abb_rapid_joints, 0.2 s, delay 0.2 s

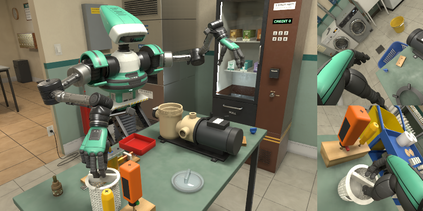R joints 76 65 -68 81 -132 76 -115, 589 -488 145, 0 0 -100, 68 -73 0, 22, tips 15 28 124, 24 65 126, 6 66 125, -10 40 66, -21 39 59. L joints 89 58 -47 97 69 -96 29, 543 306 368, 0 0 -100, -100 0 0, 96, tips 15 12 123, 21 -106 124, 4 -106 125, -13 -107 122, -28 -104 102. Torso joints 268. Base. Camera 1170 -755 573, -70 63 -33, 67 74 -4
T_ROB_R: MoveAbsJ [76.0,64.9,-67.9,81.2,-132.1,76.0,-115.1], vmax, fine, tool0;
T_ROB_R: g_MoveTo 22.4;
T_ROB_R: Set_thumb [15.4,27.8,124.4];
T_ROB_R: Set_index [24.0,64.7,125.7];
T_ROB_R: Set_middle [6.0,65.9,125.4];
T_ROB_R: Set_ring [-10.2,39.9,65.7];
T_ROB_R: Set_little [-21.4,38.9,59.2];
T_ROB_L: MoveAbsJ [88.8,58.2,-47.5,96.8,69.1,-95.5,29.4], vmax, fine, tool0;
T_ROB_L: g_MoveTo 96.0;
T_ROB_L: Set_thumb [15.1,12.0,123.1];
T_ROB_L: Set_index [21.1,-105.7,124.2];
T_ROB_L: Set_middle [4.0,-106.2,125.3];
T_ROB_L: Set_ring [-12.5,-106.9,121.5];
T_ROB_L: Set_little [-28.1,-104.4,102.2];
Set_torso [268.0];
Set_base [0.0,0.0,0.0];

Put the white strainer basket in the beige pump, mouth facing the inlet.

T_ROB_R: MoveAbsJ [74.7,64.7,-68.3,80.8,-132.7,74.3,-114.1], vmax, fine, tool0;
T_ROB_R: g_MoveTo 12.7;
T_ROB_R: Set_thumb [15.5,35.4,122.6];
T_ROB_R: Set_index [23.6,60.3,124.3];
T_ROB_R: Set_middle [6.0,61.5,124.0];
T_ROB_R: Set_ring [-10.3,40.4,64.7];
T_ROB_R: Set_little [-21.2,39.4,58.1];
